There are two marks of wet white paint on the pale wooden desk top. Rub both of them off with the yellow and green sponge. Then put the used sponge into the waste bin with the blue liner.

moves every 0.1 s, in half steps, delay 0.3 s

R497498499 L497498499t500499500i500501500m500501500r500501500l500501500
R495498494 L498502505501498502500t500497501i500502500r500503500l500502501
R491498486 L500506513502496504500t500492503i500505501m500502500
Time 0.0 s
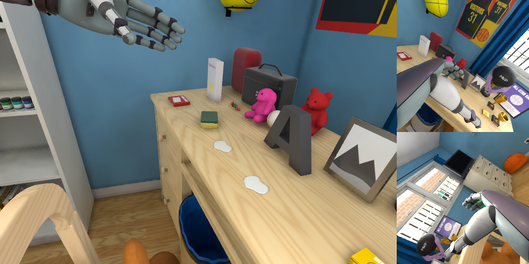C529 R448540237588485544545499411114t515476637i521609641m504609641r487610636l472611618e359497301 L481510338583544465461499408114t515524637i521391641m504391641r487390636l472389618e345450352

R486500476 L503518534504492509500t500499501i500502500m500502500l500502501
R480500468 L506532557507488514500l500501500
R476500460e524508486 L507546579511484519500
R475498457e525510483 L509556596513482523500l500499500
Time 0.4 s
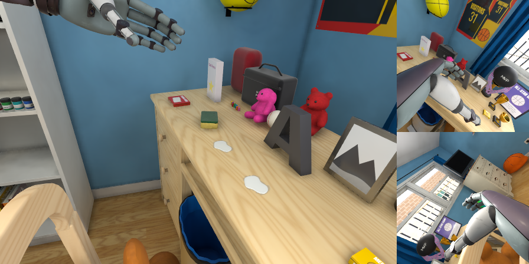C529 R447539235588485544545499411114t515476637i521609641m504609641r487610636l472611618e360497300 L482511340582546467463499407111t515519639i521395641m504392640r488393636l472391619e346450351

R475498459e525512483 L509562607514480524500
R479498466 L512564612514480524500
R484500477 L512564612513482523500
L511566615513482523500
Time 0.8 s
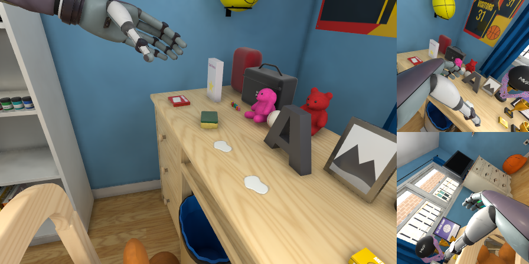C529 R444540229588485544545499411114t515476637i521609641m504609641r487610636l472611618e364498297 L483520355579557477472501404113t515522638i521394641m504393640r487393636l472391619e352449350

L511566615510482522500
L511566615510482520500
L511566615511484517500
L510568613510486515500
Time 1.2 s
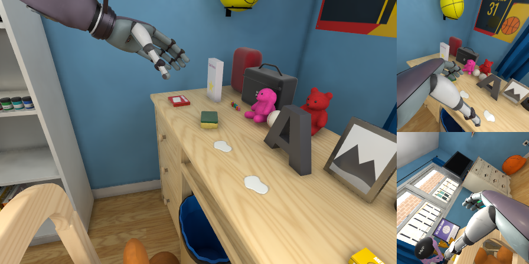C529 R442540226588485544545499411114t515476637i521609641m504609641r487610636l472611618e366499296 L485532374572568489481505402113t515522638i521394641m504393640r487393636l472391619e363449349

L511568615510488515500
L511568615509488514500
L511566615508488512500
L509568616508488512500
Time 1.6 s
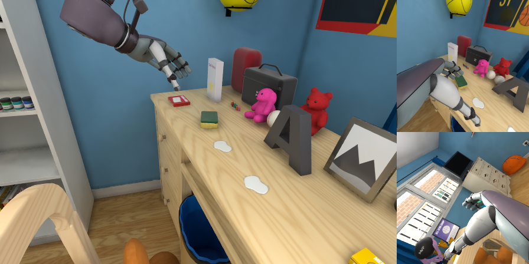C529 R442540226588485544545499411114t515476637i521609641m504609641r487610636l472611618e366499296 L487542391567574498488508401113t515522638i521394641m504393640r487393636l472391619e373450350

L509568616507490510500
L510568617506492508500
L510564613503494507500
L508560605503494507500
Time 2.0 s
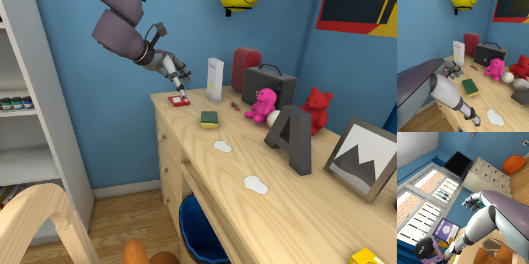C529 R442540226588485544545499411114t515476637i521609641m504609641r487610636l472611618e366499296 L489554410561579505493511401113t515522638i521394641m504393640r487393636l472391619e388455352

L507548583
L503534561
L500518538
hold
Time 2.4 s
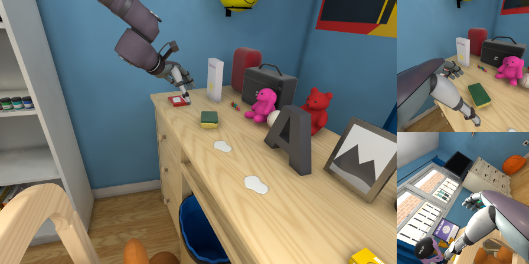C529 R442540226588485544545499411114t515476637i521609641m504609641r487610636l472611618e366499296 L491566430557582509496513401113t515522638i521394641m504393640r487393636l472391619e404466356

L499502507
hold
R497498499
hold
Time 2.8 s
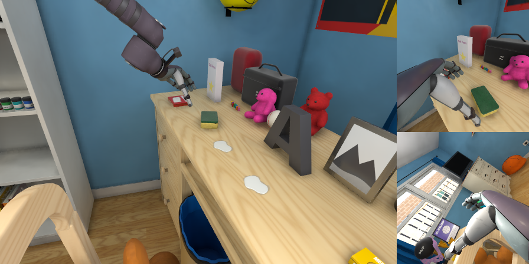C529 R442540226588485544545499411114t515476637i521609641m504609641r487610636l472611618e366499296 L491569435556582509496513401113t515522638i521394641m504393640r487393636l472391619e407469358

L497496499
hold
R496496497
hold
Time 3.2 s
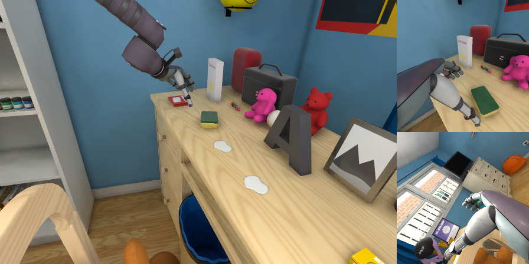C529 R442540226588485544545499411114t515476637i521609641m504609641r487610636l472611618e366499296 L491569435556582509497514401113t515522638i521394641m504393640r487393636l472391619e407469358

hold
hold
L506506499
L518518500
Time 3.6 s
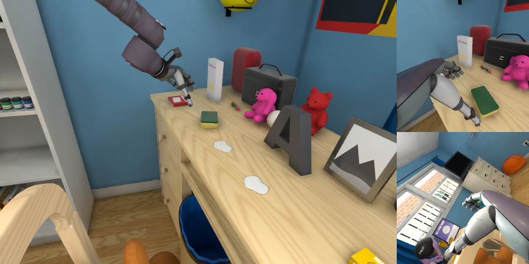C529 R442539226588485544545499411114t515476637i521609641m504609641r487610636l472611618e366499296 L491569435556582509497514401113t515522638i521394641m504393640r487393636l472391619e407469358

L540538501
R497498499 L557556503
L571570504502498499500
L571578504
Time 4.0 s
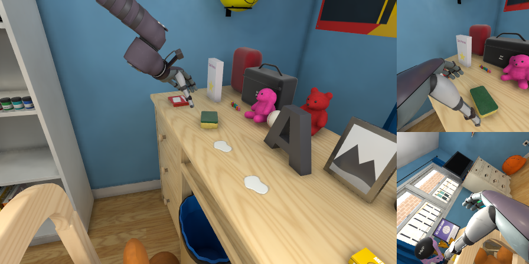C529 R442539226588485544545499411114t515476637i521609641m504609641r487610636l472611618e366499296 L493570435557582509497514401113t515522638i521394641m504393640r487393636l472391619e409470358

L559574503
L543566501
L529552499
L517540498
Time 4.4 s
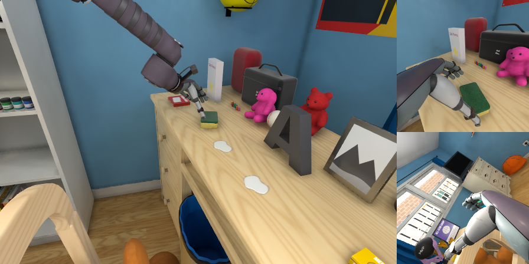C529 R442539226588485544545499411114t515476637i521609641m504609641r487610636l472611618e366499296 L504582436556582510497514401113t515522638i521394641m504393640r487393636l472391619e418481360

L509524500
hold
hold
L497498499
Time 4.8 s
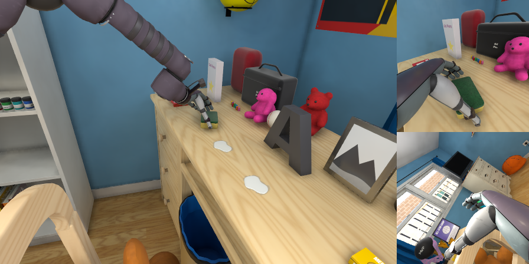C529 R442539226588485544545499411114t515476637i521609641m504609641r487610636l472611618e366498296 L509591436556582510497514401113t515522638i521394641m504393640r487393636l472391619e425490360

hold
hold
hold
hold
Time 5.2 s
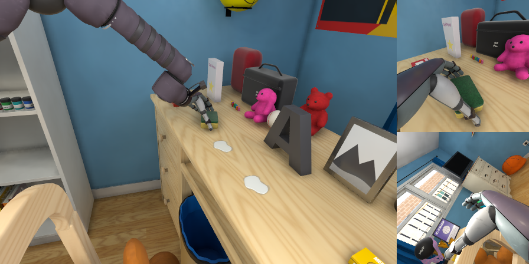C529 R442539225588485544545499411114t515476637i521609641m504609641r487610636l472611618e366499296 L510592436557582510497514401113t515522638i521394641m504393640r487393636l472391619e426492360

L495496498
L495494498
hold
hold
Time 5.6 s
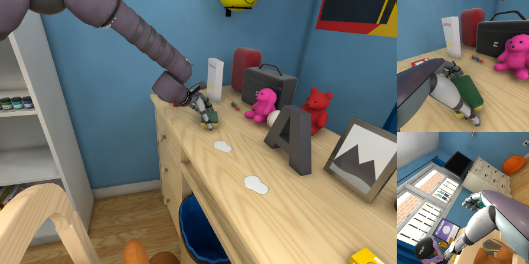C529 R442539225588485544545499411114t515476637i521609641m504609641r487610636l472611618e366499296 L510592436557582510497514401113t515522638i521394641m504393640r487393636l472391619e426492360

hold
Lt500493501i500506500m500506500r500506500l500504501
Lt500486501i500512500m500512500r500512500l500511501
Li500512500m500512500r500512500l500513501
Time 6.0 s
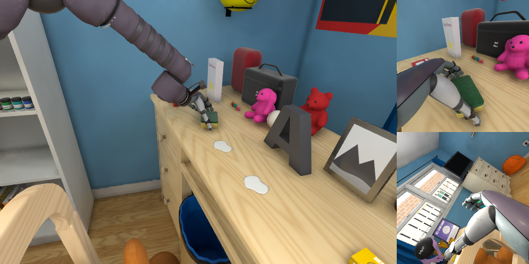C529 R442539226588485544545499411114t515476637i521609641m504609641r487610636l472611618e366499296 L509592436557582510497514401113t515522638i521394641m504393640r487393636l472391619e426491360

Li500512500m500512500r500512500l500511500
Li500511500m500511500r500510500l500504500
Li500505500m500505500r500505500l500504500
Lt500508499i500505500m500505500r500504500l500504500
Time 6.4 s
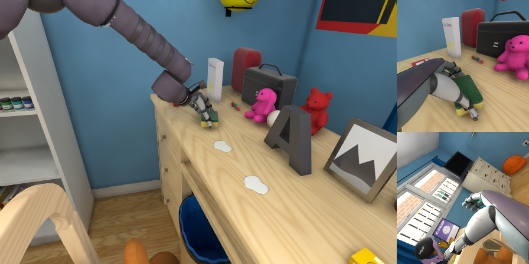C529 R442539226588485544545499411114t515476637i521609641m504609641r487610636l472611618e366499296 L509591436557582510498514401093t515511639i521404641m504404640r487404636l472404621e426491360

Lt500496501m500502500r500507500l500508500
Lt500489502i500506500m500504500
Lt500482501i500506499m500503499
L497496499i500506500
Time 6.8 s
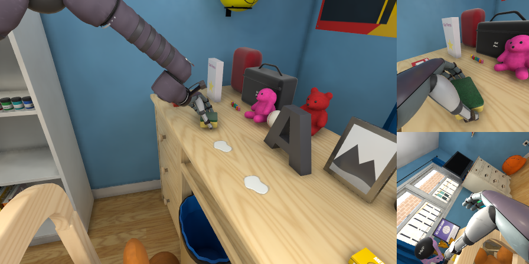C529 R442539226588485544545499411114t515476637i521609641m504609641r487610636l472611618e366499296 L509592436557582510497514401089t515515640i521412641m504411641r487411636l472410621e426491360

L498486496
L499474489t500491500i500505500m500504500r500504500l500502500
L505462469r500505500
L512456441t500492500i500505499m500505500l500502500
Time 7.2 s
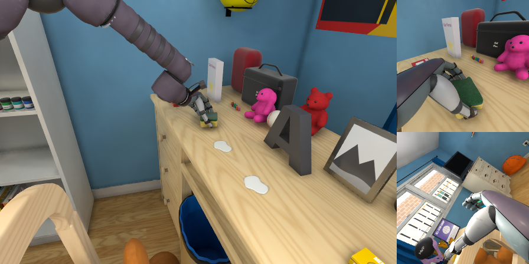C529 R442539226588485544545499411114t515476637i521609641m504609641r487610636l472611618e366499296 L510592436557582510497514401075t516504640i521416640m504413640r487415636l472415621e426491360

L520464408i500505500m500505500r500505500l500503500
L527476387t499494500r500506500l500504500
L529488381t499496500i500503500
L526494389t499497500r500505499l500503500
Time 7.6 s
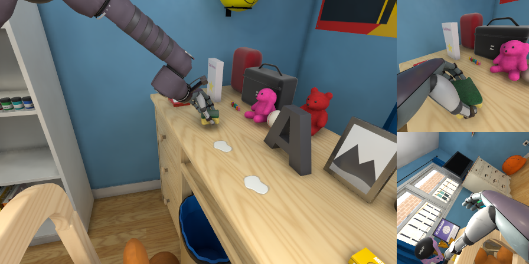C529 R442539226588485544545499411114t515476637i521609641m504609641r487610636l472611618e366499296 L511586431557582510498514401070t516502640i521418640m504416640r487418636l472417621e424487359

L520494413m500503500r500505499
L512494438t499497500
L506496466
Lt499498500l500501500
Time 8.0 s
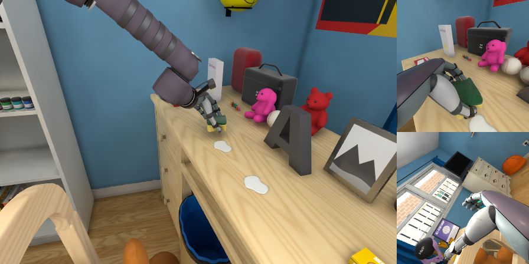C529 R442539225588485544545499411114t515476637i521609641m504609641r487610636l472611618e366499296 L516584413557582511498514401069t516502640i521419640m504418640r487421636l472421621e424482352

hold
hold
hold
L501502488
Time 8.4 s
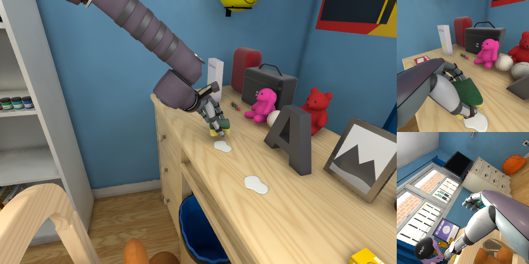C529 R442539226588485544545499411114t515476637i521609641m504609641r487610636l472611618e366498296 L517584407557582510498514401069t516503640i521419640m504418641r487422636l472422621e424481349

L504508476
L510518455
L512528443
L513540445i500502500
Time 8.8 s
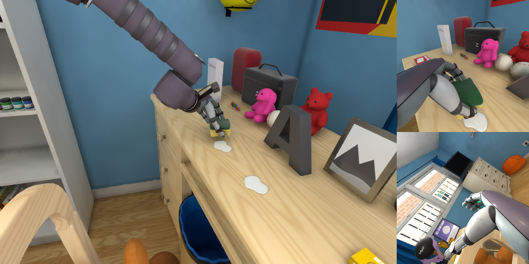C529 R442539226588485544545499411114t515476637i521609641m504609641r487610636l472611618e366498296 L518585405557582510498514401069t516503640i521419640m504418641r487422636l472423621e425482348

L509544458
L508532470
L507516479
L510506489r501501500
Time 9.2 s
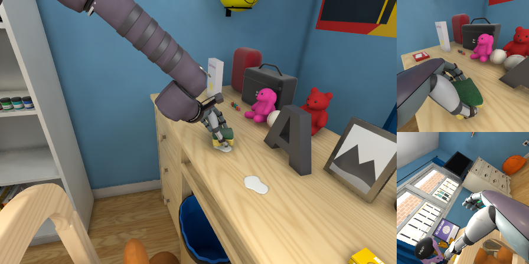C529 R442539225588485544545499411114t515476637i521609641m504609641r487610636l472611618e366498296 L520590397557582510497514401069t516503640i521419641m504418641r487422636l472423621e428485345

L513504498
L508502512r500501500
L500500522r500501500
L485500525
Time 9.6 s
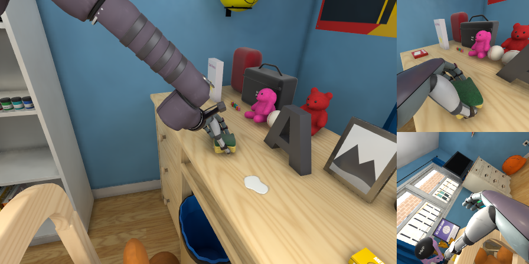C529 R442539226588485544545499411114t515476637i521609641m504609641r487610636l472611618e366498296 L521592395557582511498515401069t516503640i521419641m504418641r487421636l472423621e430486344

L474500519
L466498503
L465498488
L477498471
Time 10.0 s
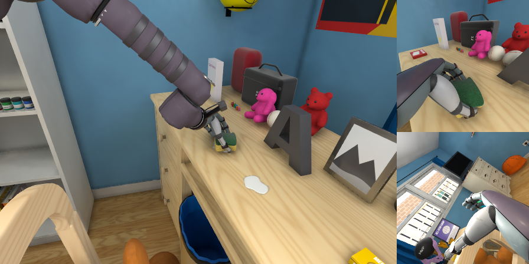C529 R442539225588485544545499411114t515476637i521609641m504609641r487610636l472611618e366498296 L521593398557582510497514401069t517503640i521419641m504419641r488421636l472423621e430487345

L492498461r500501499
L515498462
L532500469r500501499
L540500492r500501500
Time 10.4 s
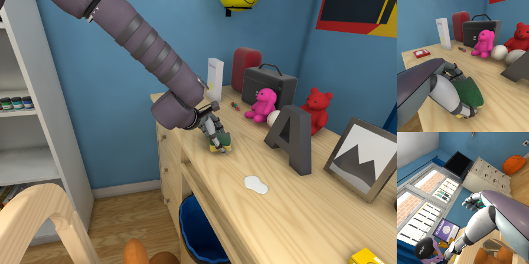C529 R442539226588485544545499411114t515476637i521609641m504609641r487610636l472611618e366498296 L517593395557582511498514401069t516503640i521418641m504418641r487419636l472423621e429484343

L539500512r501500500
L525498534
L508498549
L481498553r499500500
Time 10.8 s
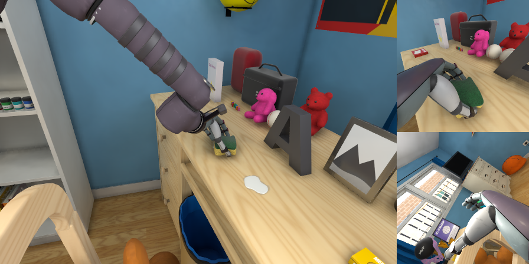C529 R442539225588485544545499411114t515476637i521609641m504609641r487610636l472611618e366498296 L522593392557582511498514401069t516503640i521419641m504418641r487419636l472423621e430486342

L460498546
L443498521
L438498492
L451498459
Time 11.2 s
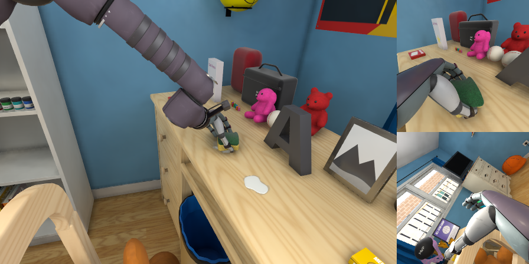C529 R442539225588485544545499411114t515476637i521609641m504609641r487610636l472611618e366498296 L523593399557582510497514401069t516503640i521418641m504418641r488418636l472423621e431488345

L474498437
L509498427r501500500
L541500433
L568500461
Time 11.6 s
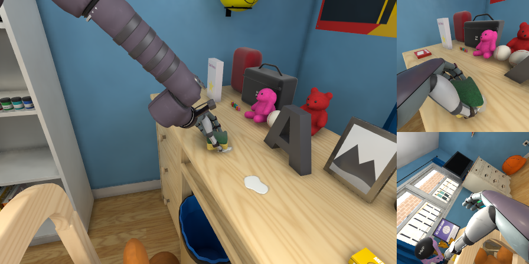C529 R442539226588485544545499411114t515476637i521609641m504609641r487610636l472611618e366498296 L515593398557582510497514401070t516503640i521418641m504418641r487417636l472423621e428484345

L580500495r499500500
L567498541
L541498576
L497498595
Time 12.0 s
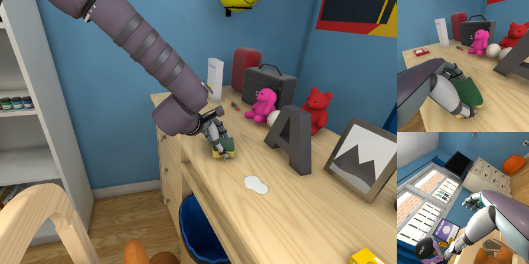C529 R442539225588485544545499411114t515476637i521609641m504609641r487610636l472611618e366498296 L521593389557582511498514401070t516503640i521418641m504418641r488416636l472423621e429485341

L455498591r501500500
L419498557
L401498517
L416498463
